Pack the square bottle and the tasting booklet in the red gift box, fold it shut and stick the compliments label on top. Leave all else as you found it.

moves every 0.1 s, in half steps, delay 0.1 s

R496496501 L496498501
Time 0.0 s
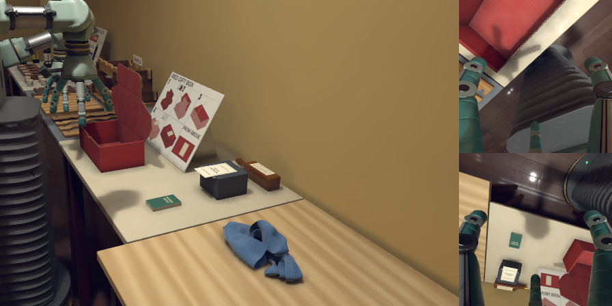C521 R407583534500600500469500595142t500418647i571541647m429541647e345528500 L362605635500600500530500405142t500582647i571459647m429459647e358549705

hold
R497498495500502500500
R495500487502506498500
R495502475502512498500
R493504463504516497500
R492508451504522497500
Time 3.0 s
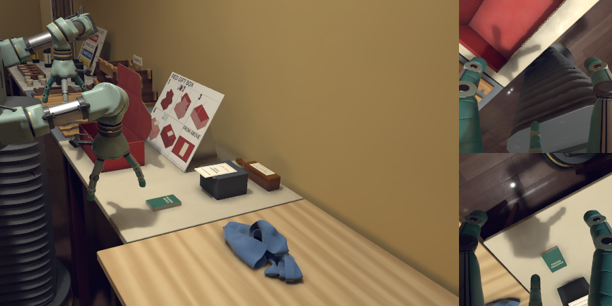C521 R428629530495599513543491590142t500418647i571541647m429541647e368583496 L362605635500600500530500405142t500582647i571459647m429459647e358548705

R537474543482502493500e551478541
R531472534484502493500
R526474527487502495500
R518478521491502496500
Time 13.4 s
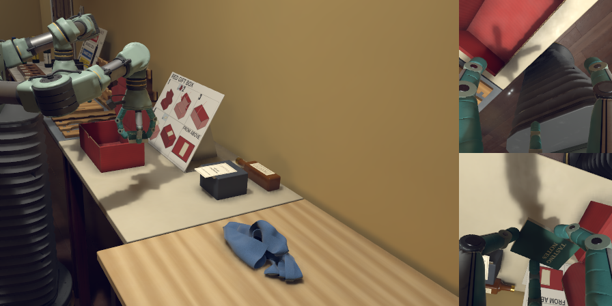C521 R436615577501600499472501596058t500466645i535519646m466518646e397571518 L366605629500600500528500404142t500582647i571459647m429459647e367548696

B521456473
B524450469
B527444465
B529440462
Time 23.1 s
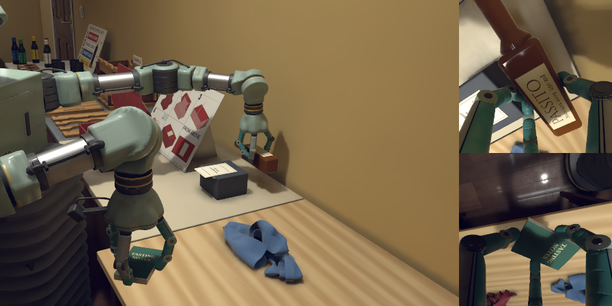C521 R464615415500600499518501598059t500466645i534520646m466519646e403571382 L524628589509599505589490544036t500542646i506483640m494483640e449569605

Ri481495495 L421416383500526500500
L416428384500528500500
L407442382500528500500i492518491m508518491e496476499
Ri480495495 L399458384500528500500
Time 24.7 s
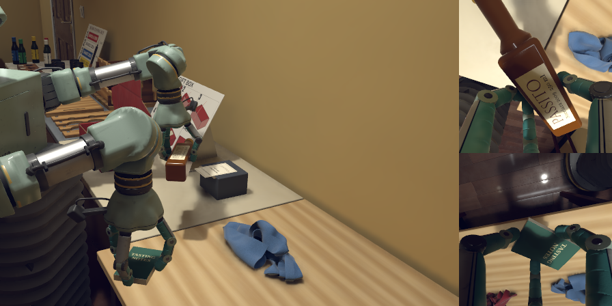C521 R464615414500600500518500598059t500466645i534520646m466519646e403571382 L466607518511599500599489490037t500542646i506483640m494483640e454556586

hold
L478492484
hold
hold
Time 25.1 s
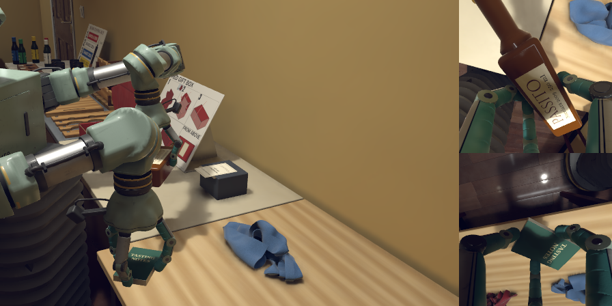C521 R464615414500600500518500598059t500466645i534520646m466519646e403571382 L458605510511599499598489483037t500542646i506483640m494483640e455555580

L496496501498500500500
hold
hold
L498494502
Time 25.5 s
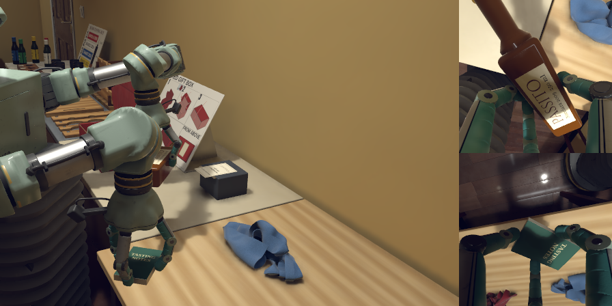C521 R464615414500600500518500598059t500466645i534520646m466519646e403571382 L458606510510599499598490483037t500542646i506483640m494483640e455555580

B496503505
B490509514
B481516525
R492490512t500503499 B473523535
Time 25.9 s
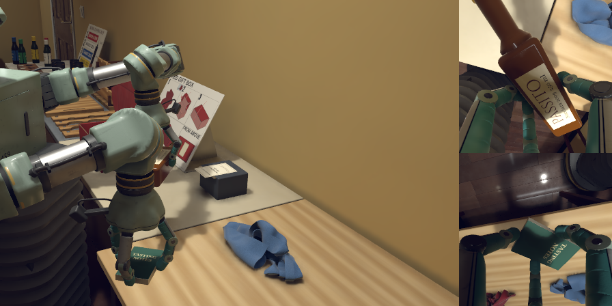C521 R465616419500600500516500599059t500466645i534520646m466519646e404571388 L457606514510600499598490485037t500542646i506483640m494483640e449555588

B465529545
B459534553
B453538561
B448541567
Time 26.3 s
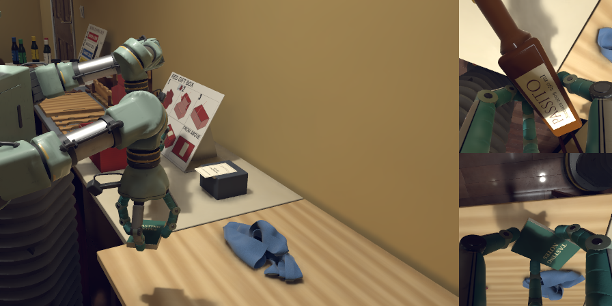C521 R463615450500600500503500600059t500466645i534520646m466519646e408571412 L442605543510599500599490498037t500542646i506483640m494483640e424555616

B444543571
B442545574
B441546575
B441546575
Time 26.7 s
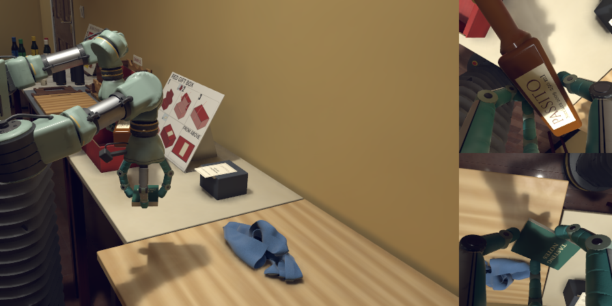C521 R453615493500600500483500599059t500466645i534520646m466519646e406571446 L415606581510599502598490518037t500542646i506483640m494483640e381555650

B443544573
B446542570
B450539564
B455536557
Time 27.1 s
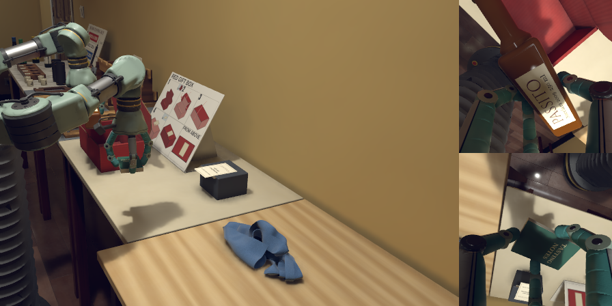C521 R435615536500600499464501593059t500466645i534520646m466519646e399571479 L379605613510599504592490537037t500542646i506483640m494483640e335555673

B462531549
B469525541
B477519531
B485513520
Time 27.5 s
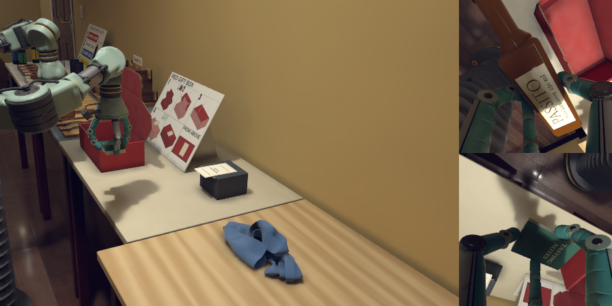C521 R418615561501600499452501588059t500466645i534520646m466519646e391571498 L353605630509599505587490549037t500542646i506483640m494483640e304556683

B493506509
hold
hold
hold
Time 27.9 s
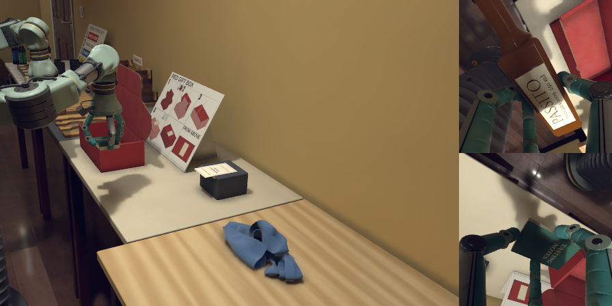C521 R415615565500600500449501586059t500466645i534520646m466519646e390571501 L348606633509599505586490551037t500542646i506483640m494483640e300556684

hold
hold
hold
hold
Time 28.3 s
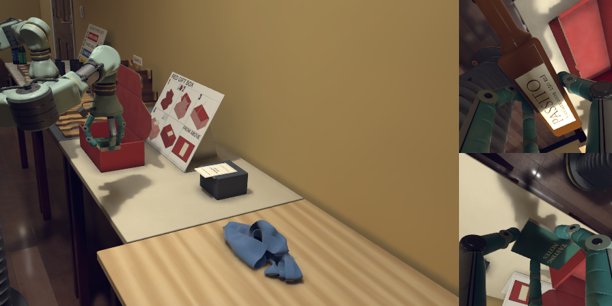C521 R415615564501600500449500586059t500466645i534520646m466519646e390571500 L348605633509599505586490551037t500542646i506483640m494483640e300555684

Rm520496494
hold
hold
Ri481496495m519497495
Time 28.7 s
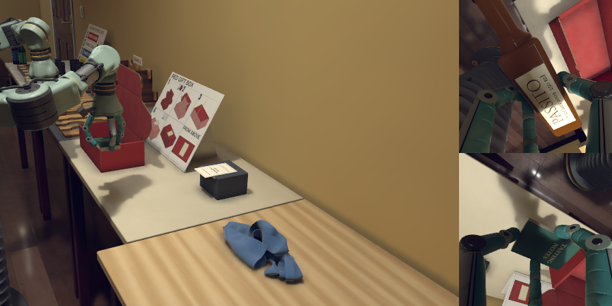C521 R415615564500600500449500586059t500466645i534520646m466519646e390571500 L348606633509599505586490551037t500542646i506483640m494483640e300555684

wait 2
L534506497
L571518496
L605530493
L619534492
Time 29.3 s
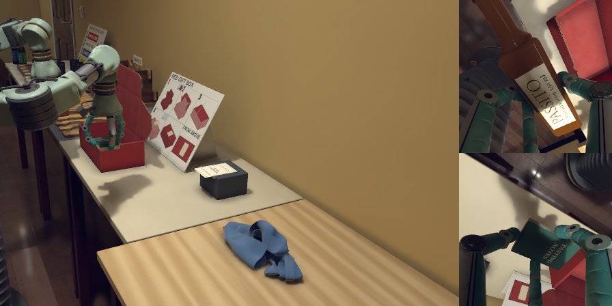C521 R415615564501600500449500586059t500466645i535520646m466519646e390571500 L354607632509599505586490551037t500542646i506483640m494483640e304557681

L624532496
Rm520497495 L625530501
L626526505
L624526510
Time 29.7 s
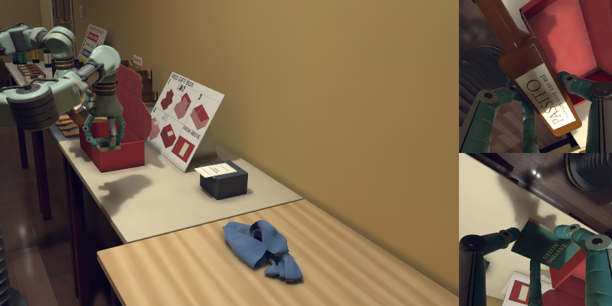C521 R415615564500600500449500586059t500466645i535520646m466519646e390571500 L373613632508600505586490551037t500542646i506483640m494483640e314560671

L627526511
L618524511
L587516509
hold
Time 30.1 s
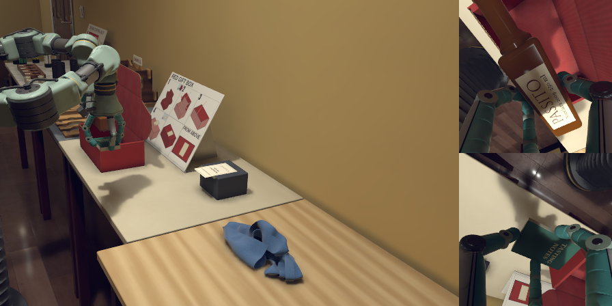C521 R415615564500600500449500586059t500466645i535520646m466519646e390571500 L392618633508600505586491551037t500542646i506483640m494483640e324563659

hold
L502494502
Ri480496495
hold
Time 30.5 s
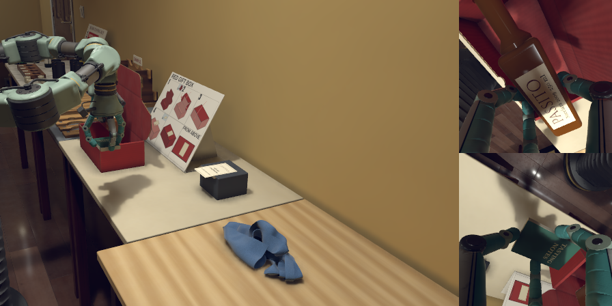C521 R415615564500600500449500586059t500466645i535520646m466519646e390571500 L396619634509599505586490551037t500542646i506483640m494483640e325563657

hold
hold
hold
L494492501
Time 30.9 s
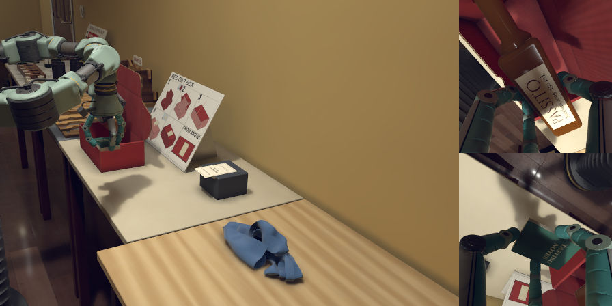C521 R415615564500600500449500586059t500466645i535520646m466519646e389571500 L397619634509599505586490551037t500542646i506483640m494483640e325563656

L492490502
hold
hold
hold
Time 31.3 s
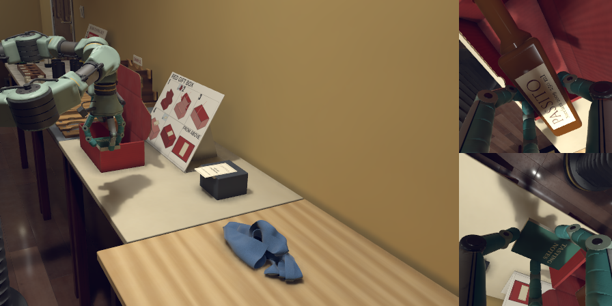C521 R415615564500600500449500586059t500466645i535520646m466519646e389571500 L396618634509599505586490551037t500542646i506483640m494483640e325563657

hold
L496530501
L496566501
L496600501
L498610500
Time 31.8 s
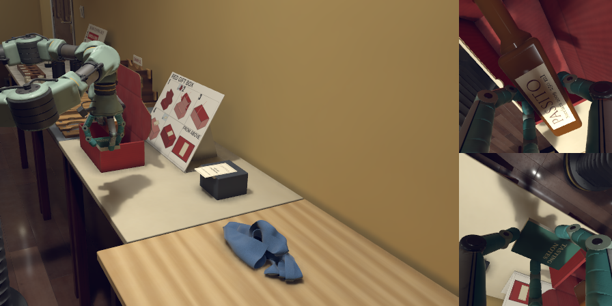C521 R415615564500600500449500586059t500466645i535520646m466519646e389571500 L396626634509599506586490551037t500542646i506483640m494483640e325568658

L496606501
L496598499
L496582499
L496564499
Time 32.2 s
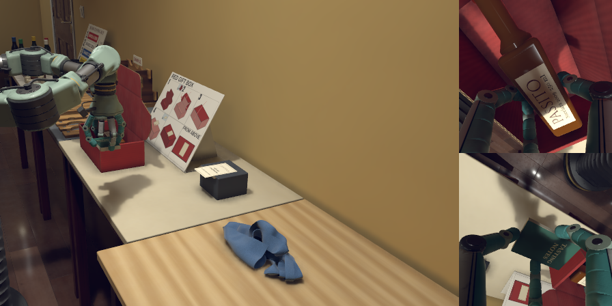C521 R415615564500600500449500586059t500466645i535520646m466519646e389571500 L397642634509599505586490551037t500542646i506483640m494483640e326578658

L496540501
L496520501
hold
hold
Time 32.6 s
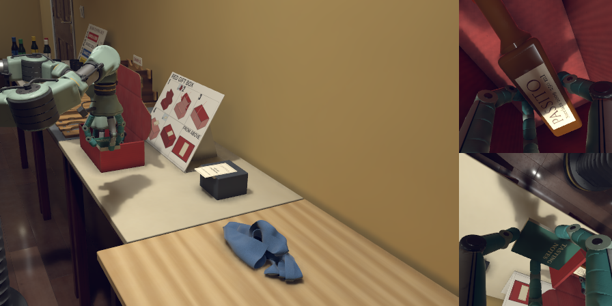C521 R415615564500600500449500586059t500466645i535520646m466519646e390571500 L397648634509599505586490551037t500542646i506483640m494483640e326582658

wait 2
L496496501t500470491i493513494m507513494
Lt500485497i507504502m493504502
Lt500503500i527492507m473492507
Lt500511500i535488506m465488506
Lt500512500i537487504m464487504
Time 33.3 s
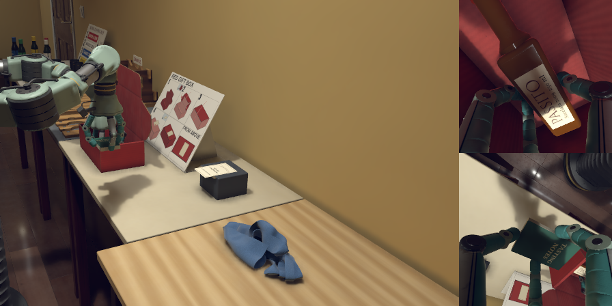C521 R415615564500600500449500586059t500466645i535520646m466519646e389571500 L397648634509599505586490551052t500544646i520479645m480479645e326582658

Li522496500m478496500
Lt500502500i509501500m491501500
Li501503500m499503500
L498486500t500499500i498502500
